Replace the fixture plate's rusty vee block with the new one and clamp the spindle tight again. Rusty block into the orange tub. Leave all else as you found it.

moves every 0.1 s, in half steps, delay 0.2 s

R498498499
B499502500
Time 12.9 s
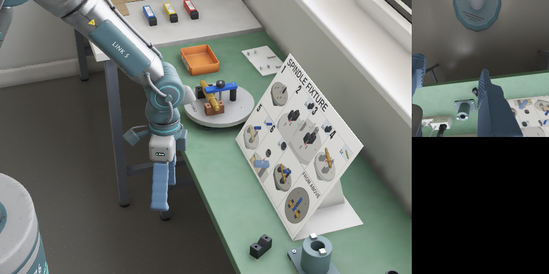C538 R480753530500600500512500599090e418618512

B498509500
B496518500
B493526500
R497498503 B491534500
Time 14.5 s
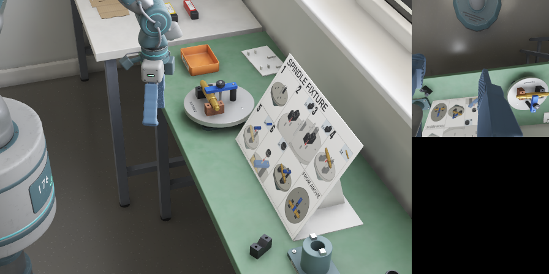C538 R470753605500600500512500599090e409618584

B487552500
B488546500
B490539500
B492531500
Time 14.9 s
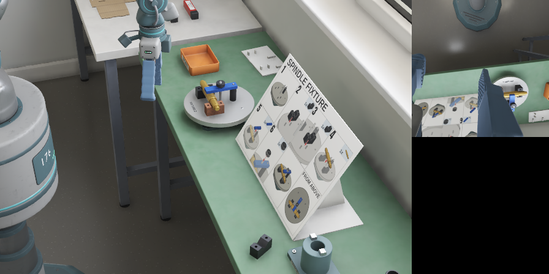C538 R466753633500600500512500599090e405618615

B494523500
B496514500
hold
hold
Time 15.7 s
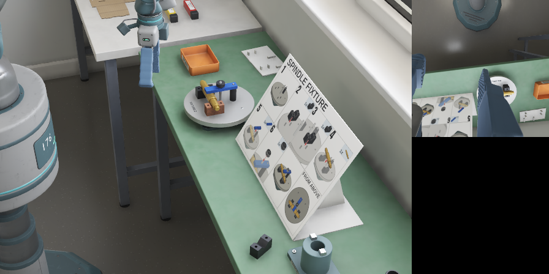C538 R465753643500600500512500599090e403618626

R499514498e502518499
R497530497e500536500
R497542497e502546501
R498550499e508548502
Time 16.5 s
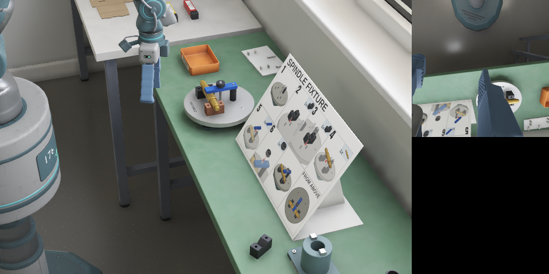C538 R465767643500600500512500599090e405629626

R498520499e492532498
hold
hold
hold
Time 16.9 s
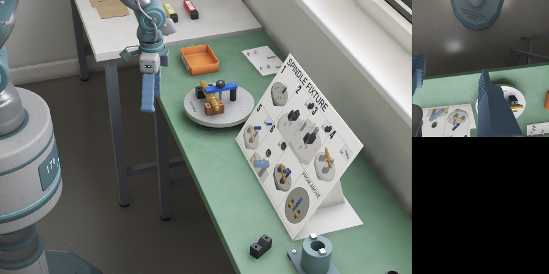C538 R465773643500600500512500599090e403638626

hold
hold
R521488513500524500494
R547478526500552500484
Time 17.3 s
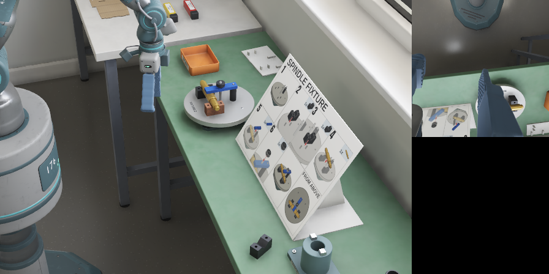C538 R465773643500600500512500599090e403638626

R570472539500574500500
R581468549500586500488
R587466553500592500500
R589464551501594498491
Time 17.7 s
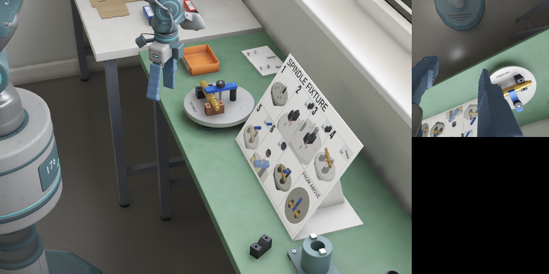C538 R479768652499600500559500581064e410642630

R589464551501594498500
R587464551499594498491
R585464550499592498500
R580468546501586498496
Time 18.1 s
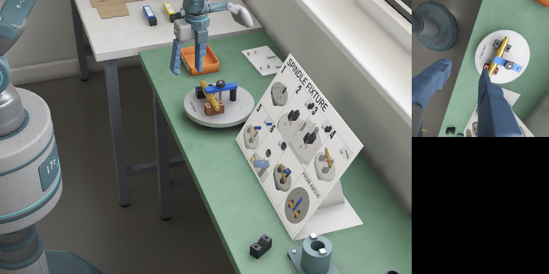C538 R496761662499600500595501530051e418647634

R561482535501566498500
R539496522501542498500
R518500509501520496500
hold
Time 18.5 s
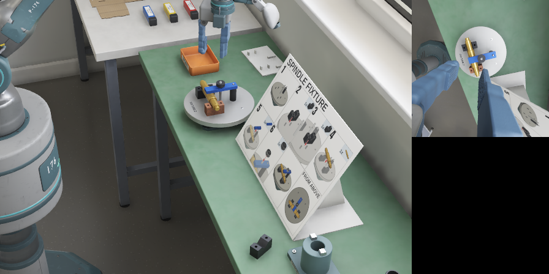C538 R512757671499600500596501474042e428657639

hold
hold
hold
hold
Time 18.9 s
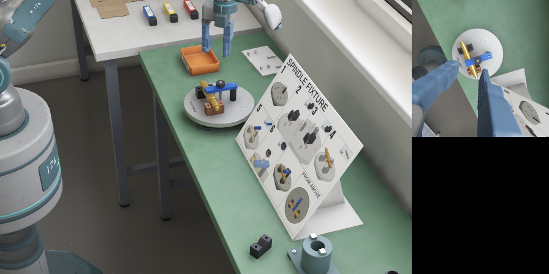C538 R514757672500600500595500469042e429659640

R497496497
hold
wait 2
R498528499
R502558499500500500497
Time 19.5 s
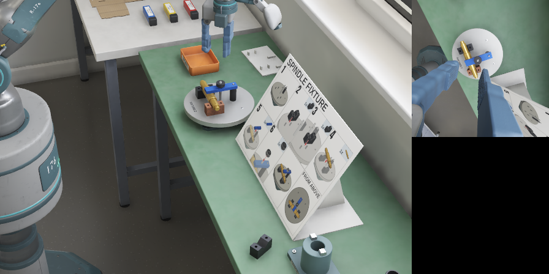C538 R513757672500600500595500469042e429659640

R504580499
R504584499500500500496
R500574500
R500554500501500498497
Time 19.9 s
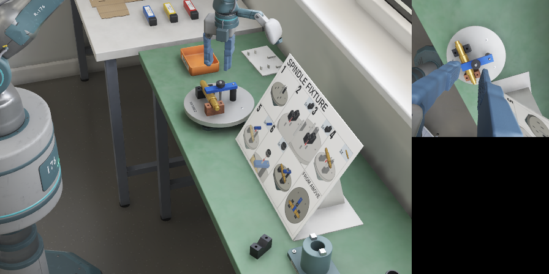C538 R515770672500600500595500469037e433663641

R499540498
R499532498
R499520498500500500500
hold
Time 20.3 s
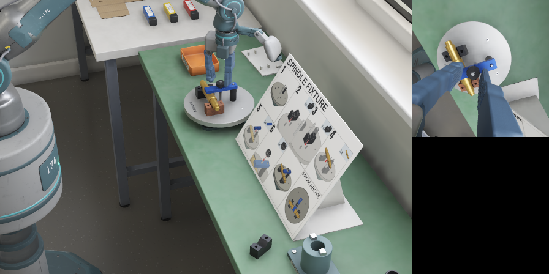C538 R515784672500600500595500469034e438670643

hold
hold
hold
R494498498500500500497
R492500500500500500466
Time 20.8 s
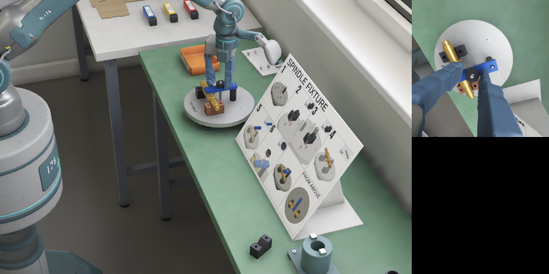C538 R515785672500600500595500469034e438671643

hold
hold
hold
R498498499500492500500
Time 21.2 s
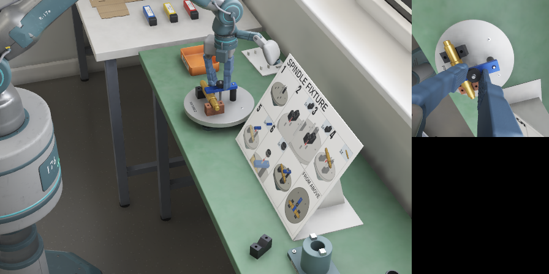C538 R514785672500600500595500469025e438670643

R499498504502450501500
R497496510502406501500
R495496511502388501500
R493496510502384501500
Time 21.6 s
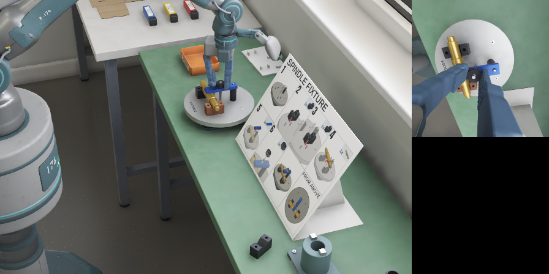C538 R514785673500600500600500494025e438670643

R491496510502384501500
R487496509501384502500
R486496506501384502500
R484496504501384502500
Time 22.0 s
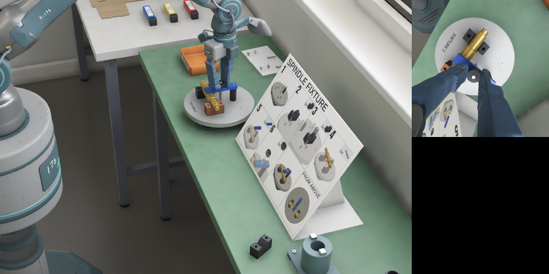C538 R514785676501600500568500574025e437670645

R484496499499384502500
R484496497499384502500
R485496494499386502500
R486496492499386502500
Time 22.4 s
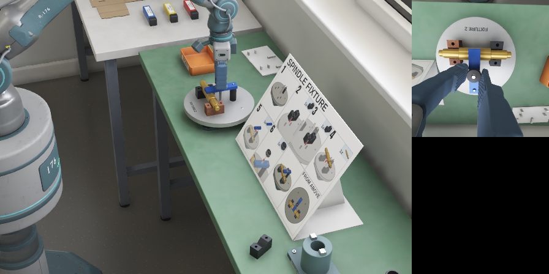C538 R511785676501600500485500599025e436669645

R486496490499384502500
R489496486499384502500
R492496485499384502500
R494496486499384502500
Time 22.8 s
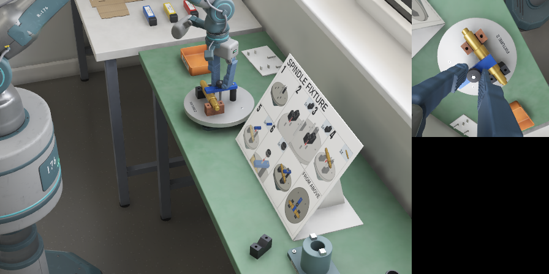C538 R509785675501600500414500551025e435667645

R498496485499384502500
R500496485498384499500
R504498487498384499500
R505498489498384499500
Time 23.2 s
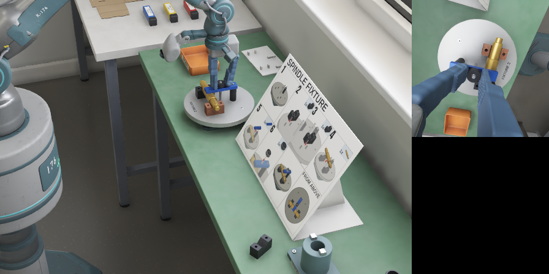C538 R508785672500600501411500455025e435666643

R509498490501384498500
R508498494501392498500
R506498495501434498500
R501498498501478498500
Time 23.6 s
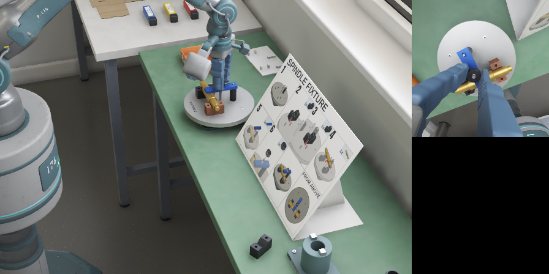C538 R510785670499600500476500403025e436667642

hold
hold
R497498497501500498510
R495498494500508500508
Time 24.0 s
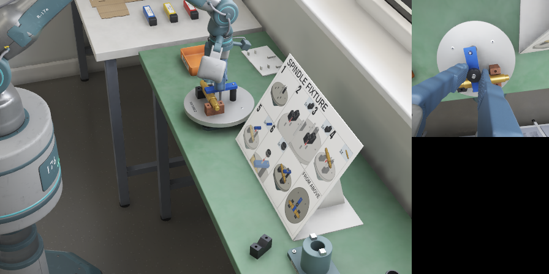C538 R511785670500600500486500401025e436667642

R490500497500550500500
R487498502500594500500
R485496508500614500500
R487496509500618500500
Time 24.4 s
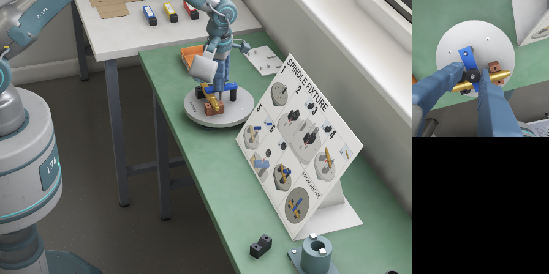C538 R510785670500600500461500408033e436667642

R491498510500618500500
R492498512500616500500
R496498513500616500500
R498496514500616500500
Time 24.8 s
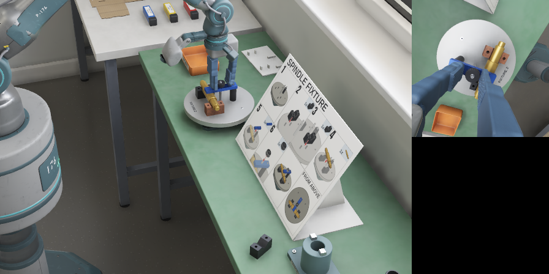C538 R508785672500600500404500473033e435666643

R502496513500618500500
R505496510500618500500
R508498509500616500500
R510498507501616498500
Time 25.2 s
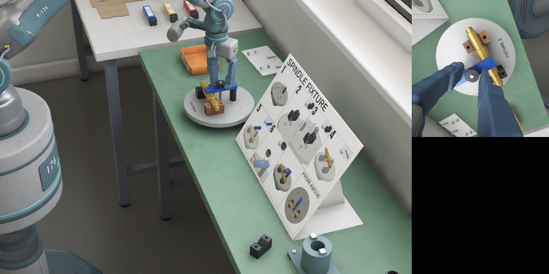C538 R508785676500600499426500567033e435667645

R512496503501616498500
R513496500501616498500
R514496496501616498500
R512498493501616498500
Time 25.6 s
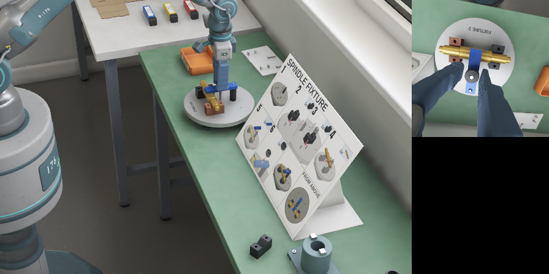C538 R511785677500600500505500600033e437670646

R511496491501618498500
R507498490500618500497
R504498487498616499500
R502498486498608499500
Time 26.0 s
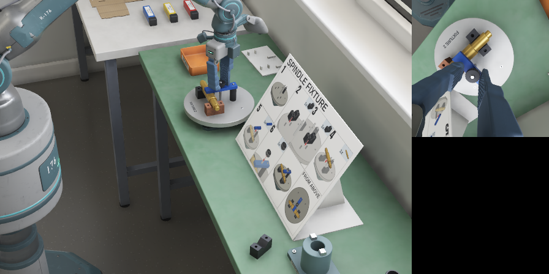C538 R514785676499600501581500558033e438671645

R501496490499566498470
R499496496499522498500
hold
R500496500500490500500
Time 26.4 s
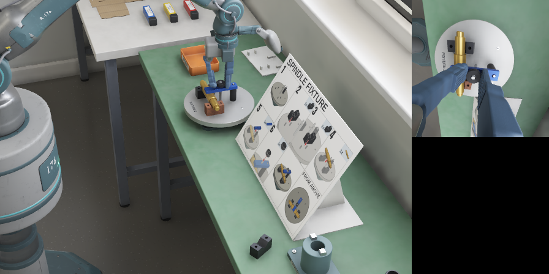C538 R514785674500600500600500510025e438671644

R497496503500448500500
R493496508500404500500
R491496510502384501500
R490496507501382502500
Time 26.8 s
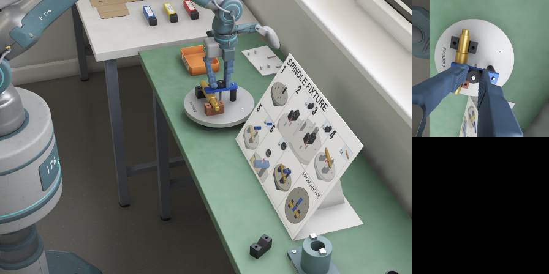C538 R514785675501600500589500545025e438671645

R488496505501384502500
R486496504501384502500
R485496500501384502500
R486496498499384502500
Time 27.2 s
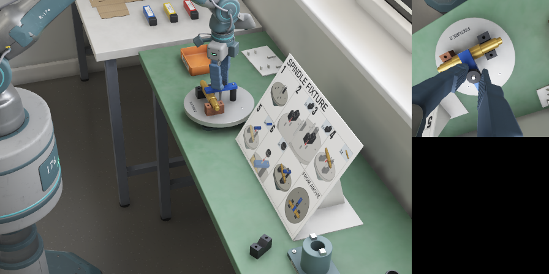C538 R512785676501600500531500595025e437670645

R487496496500384500500
R487496494500382500500
R488496490499382502500
R491496489499384502500
